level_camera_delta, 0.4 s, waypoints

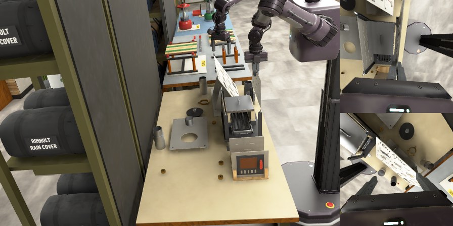R 233 671 1946, 0 100 0, -69 0 72, 110. L 364 697 1584, 0 100 0, 100 0 -7, 3. Base. Camera 1061, -7 48 87, 99 14 0

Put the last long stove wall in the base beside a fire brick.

R500500500500500500500 L500616499500500500497 B500500500
